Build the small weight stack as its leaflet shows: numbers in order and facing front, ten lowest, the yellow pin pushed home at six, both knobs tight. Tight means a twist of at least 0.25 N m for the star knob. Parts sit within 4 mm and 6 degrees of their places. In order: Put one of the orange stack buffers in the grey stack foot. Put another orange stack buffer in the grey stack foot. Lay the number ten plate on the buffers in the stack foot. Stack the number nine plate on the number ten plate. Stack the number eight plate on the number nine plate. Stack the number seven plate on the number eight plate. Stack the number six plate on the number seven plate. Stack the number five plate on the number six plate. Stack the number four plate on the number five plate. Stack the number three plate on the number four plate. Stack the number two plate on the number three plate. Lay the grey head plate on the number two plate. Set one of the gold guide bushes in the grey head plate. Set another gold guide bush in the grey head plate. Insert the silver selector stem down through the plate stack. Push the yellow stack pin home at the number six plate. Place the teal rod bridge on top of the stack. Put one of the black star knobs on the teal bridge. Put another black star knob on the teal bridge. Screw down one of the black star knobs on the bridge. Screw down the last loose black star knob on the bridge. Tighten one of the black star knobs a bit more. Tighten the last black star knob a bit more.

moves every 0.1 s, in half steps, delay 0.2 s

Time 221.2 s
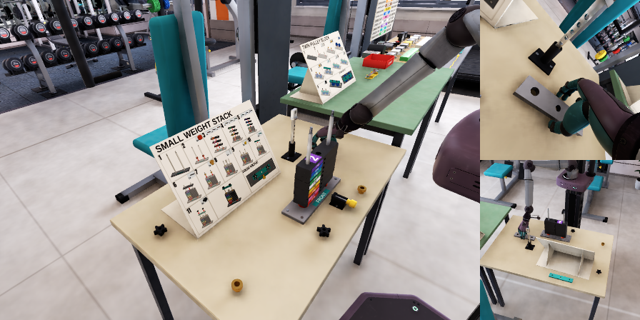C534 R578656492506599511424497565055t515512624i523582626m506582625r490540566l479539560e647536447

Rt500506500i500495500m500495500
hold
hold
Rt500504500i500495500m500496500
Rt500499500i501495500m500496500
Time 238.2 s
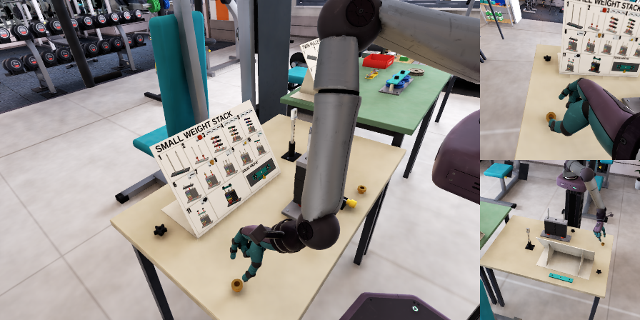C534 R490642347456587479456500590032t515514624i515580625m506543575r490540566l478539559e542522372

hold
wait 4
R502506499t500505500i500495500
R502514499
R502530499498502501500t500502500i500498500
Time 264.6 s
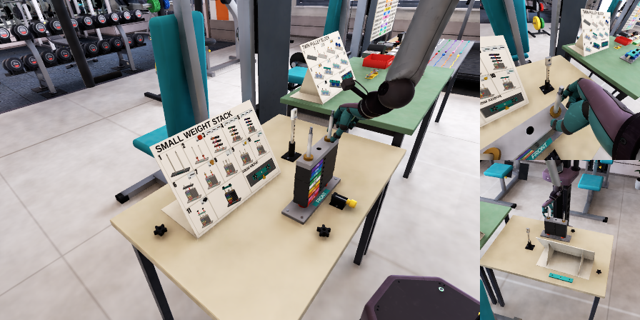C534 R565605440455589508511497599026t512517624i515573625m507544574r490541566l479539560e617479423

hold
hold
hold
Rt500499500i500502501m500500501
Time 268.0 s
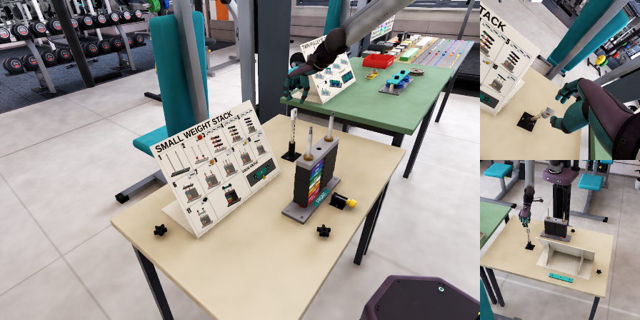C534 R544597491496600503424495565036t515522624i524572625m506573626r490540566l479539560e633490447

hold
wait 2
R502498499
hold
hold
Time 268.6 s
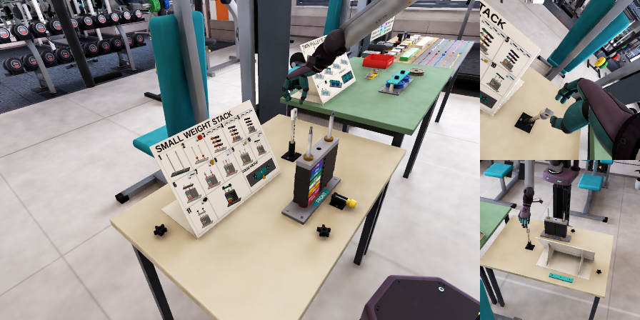C534 R544597491496600504424495564036t515521624i524572625m506573626r490540566l479539560e632491447

hold
R502508499t500505500i500496500m500495499
R503520497500498500500
R503540497i500496500m500496500
R503552497t500505499m500497500l500500499e464522496
R503556497t500499500i500501500m500501500e455522491
R501552496t501507499i500497500m500497499r500500499e456520487
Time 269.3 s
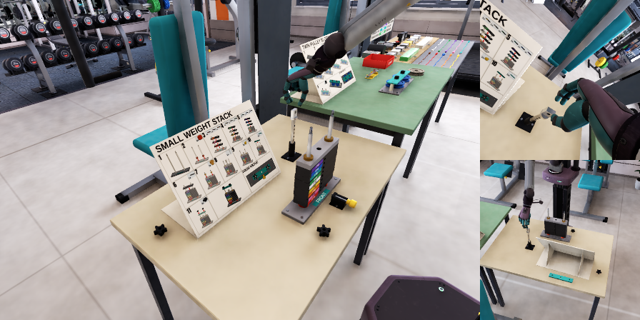C534 R544601491496600503423495564027t515526624i523568625m506568625r490540566l479539560e629493447

R501538496t500498500i500499500m500501500r500500501e463516490
R502522499r500500501e476510491
Rm500501501e487506496
R502504499
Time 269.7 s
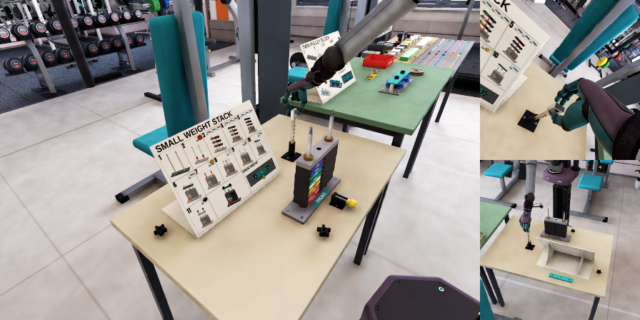C534 R544610491496600503423495564023t515529624i523567625m506567625r490540566l478539559e623496445

hold
Rt500500501
hold
Rt500504500i500496500m500494499
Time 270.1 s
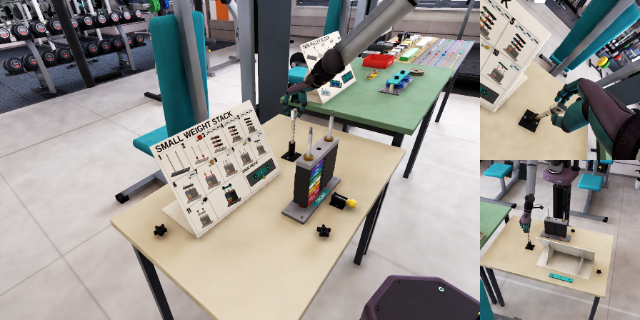C534 R544611491496600503423495564026t515526624i524567625m506567626r490540566l478539559e622496444

R504498499t500506500m500494500
Rt500506500i500495500
Rt500504500i500495500m500495500
Rt500504500i500495500m500494500
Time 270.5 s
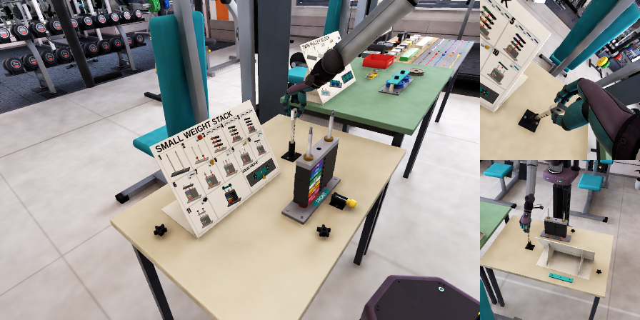C534 R544611491496600503423495564018t515530624i524564625m506562625r490540566l478539559e622496444

Rt500505500i500495500m500494500
Ri500495500m500494500
Rt500500499i500495500m500500499
Rt500507498i500498499m500496498r500500499
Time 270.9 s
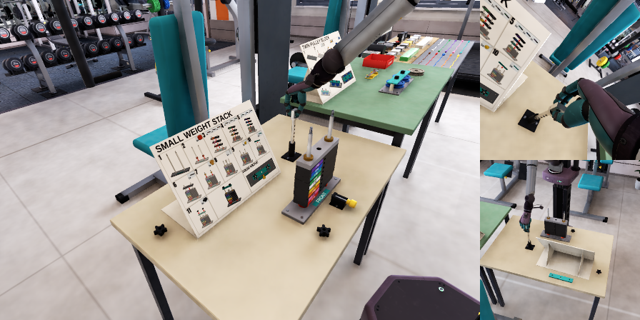C534 R544611491496600503423495564009t515533625i524558626m507557626r490540566l478539559e622496444

R502500499t502517494i499495497m499493496r500500497l501500498
Rt503526491i498491496m499489495
Rt503526490i497489496m499488494r500500497l501501497
Rr500500497
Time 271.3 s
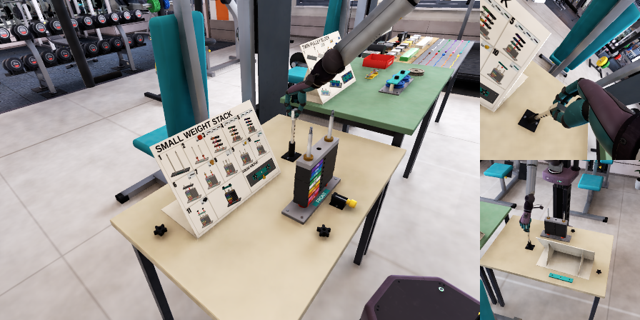C534 R544611491496600503423495564007t515535624i524557625m506557625r490540564l479539558e622496444

R502494499t502523490i498488495m499487494l501500498
R502486499r500500497l500500498
R502470499r500500497l500500498
R502452499
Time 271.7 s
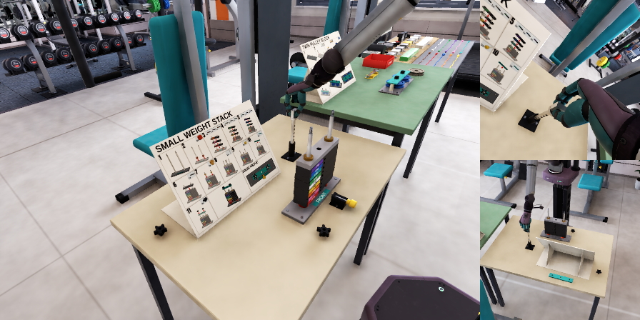C534 R544610491496600503423495564006t515535624i524557625m507557626r491540561l479540555e623496445

R503436497i497490496r500501497l500501498
R503426497
R503422497
R502424499m498488494r499501498l500501499
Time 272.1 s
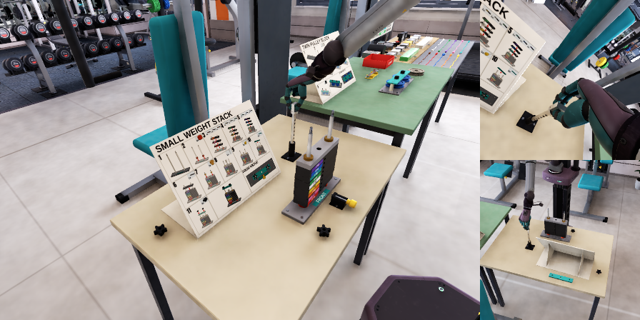C534 R544603491496600504423495564006t515535624i524556625m507556626r491541558l479540553e627493446

R502438499
R502456499
R502474499
hold
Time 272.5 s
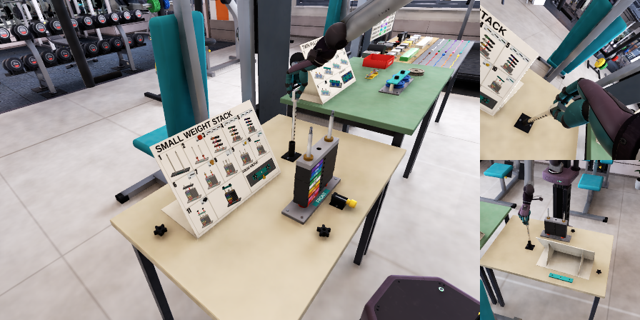C534 R544591491496600504423495564006t515535624i523557625m506556626r490542556l478541552e635489447

hold
hold
R505488489
R505476474
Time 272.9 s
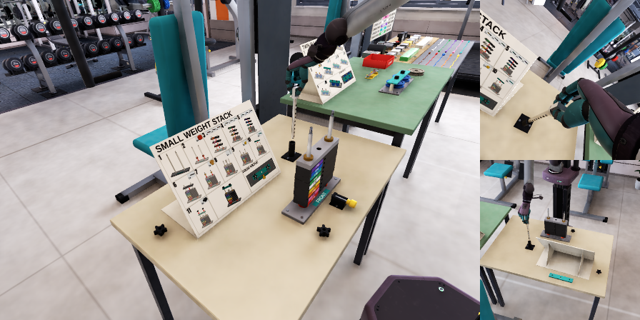C534 R544589491496600503423495564006t515535624i523557625m506556626r490542556l478542551e637488447

R510454451e506456464
R512434430e513438448
R514412406e522424431
R517398390498502499500e532418424
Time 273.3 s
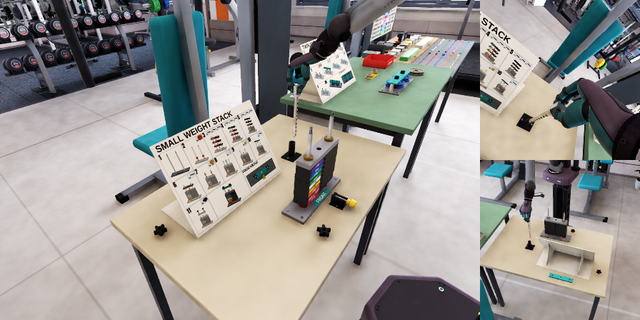C534 R545583484496600504423494564006t515535624i523557625m506556626r490542556l478542551e638482442

R517392382e538420417
R518394378
R519408374500500500500
R521428367500498500500
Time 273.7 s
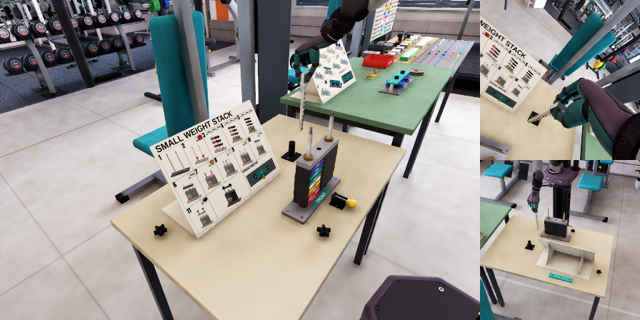C534 R547569468496600503424495564006t515535624i523557625m506556626r490542556l478542551e642471431

R521456360
R520482358501496498500
R517504374501496498500
R515514396501496498500
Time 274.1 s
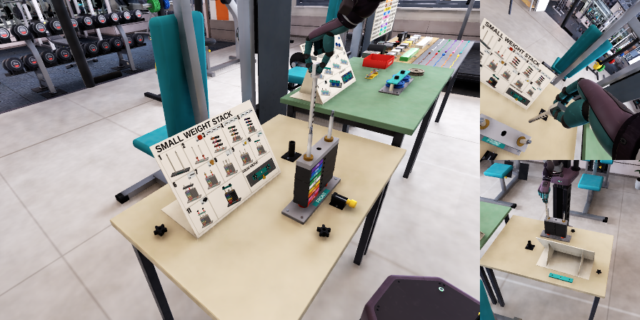C534 R551557443496600504423494564006t515535624i523557625m506556626r490542556l478542551e649459412

R511518432
R509514461
R505508483
R504502493
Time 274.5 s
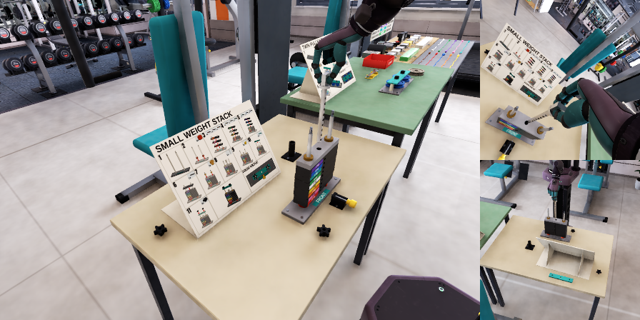C534 R552560429496600504422494562006t515535624i523557625m506556626r490542556l478542551e648457406

hold
hold
hold
hold
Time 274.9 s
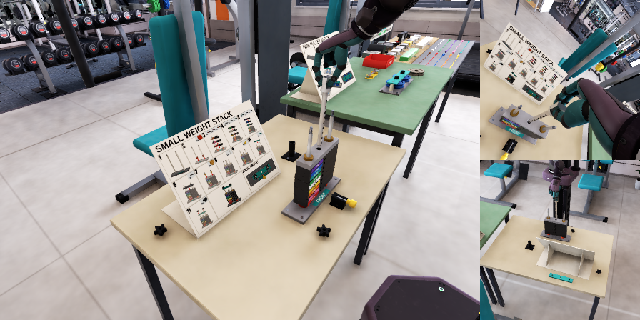C534 R552561428497600504422495562006t515535624i523557625m506556626r490542556l478542551e648457406

hold
R504500499
R504504499502498501500
R505510497t501523491i498489495r500501499l500500499
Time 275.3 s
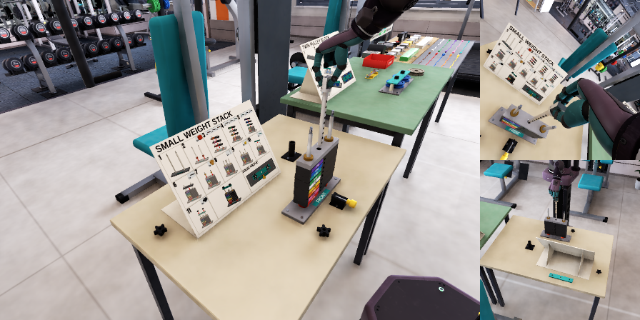C534 R552561428496600504422495562006t515535624i523557625m506556626r490542556l478542551e648457406

R505514497504498499500
R505516497
R505516497
R506514500
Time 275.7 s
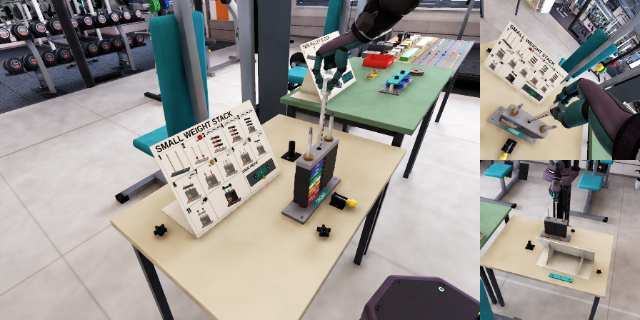C534 R553563428497600506421494561006t515535624i523557625m506556626r490543555l478542551e646457407

R504510499
R504508499
hold
hold
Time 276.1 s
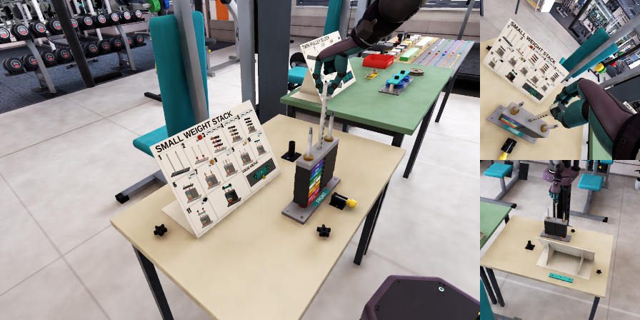C534 R553566428497600506421494561006t515535624i523557625m506556626r490543555l478542551e645458407

hold
R502498501
hold
hold
hold
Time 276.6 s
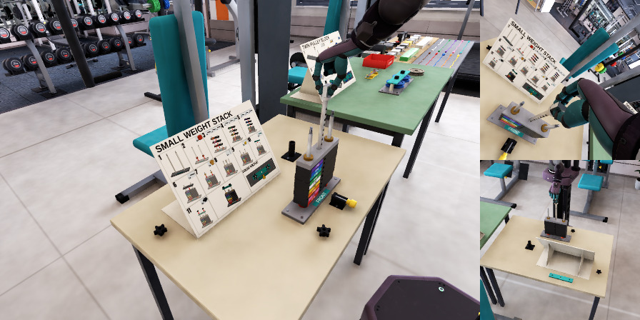C534 R553566428497600506421494561006t515535624i523557625m506556626r490543555l478542551e645458407

hold
R504502499
R504510499
R502524499
R502536501
R502552501
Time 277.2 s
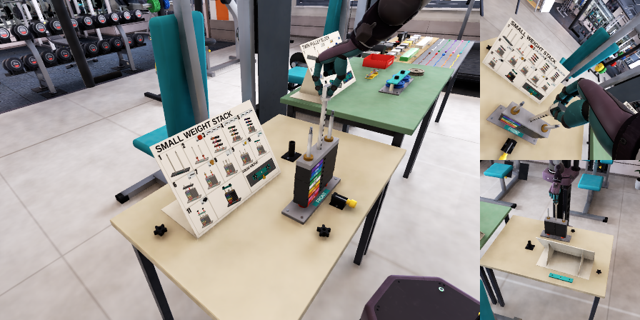C534 R553567428497600506421494561006t515535624i523557625m506556626r490543555l478542551e644458408

R502568501
R502582499
R502590499
R505594497
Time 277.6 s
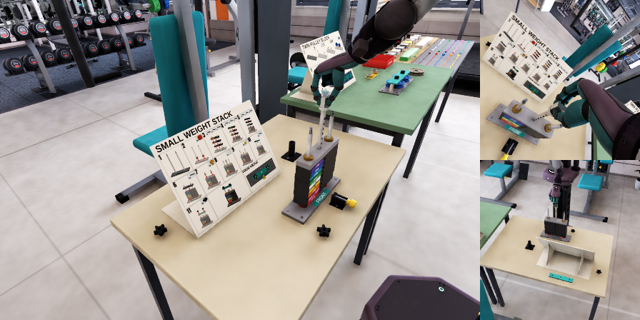C534 R552577428497600506421494561006t515535624i523557625m506556626r490543555l478542551e636463413

R504594499
R504590499
R502582499
R502566499
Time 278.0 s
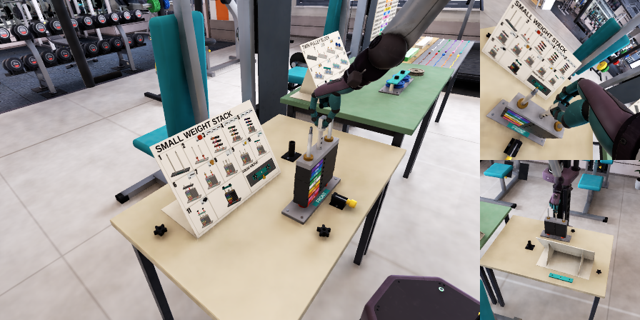C534 R553594428497600506421494561006t514535624i523557625m506556626r490543555l478542551e626472423

R502550499
R504532499
R504518499
hold
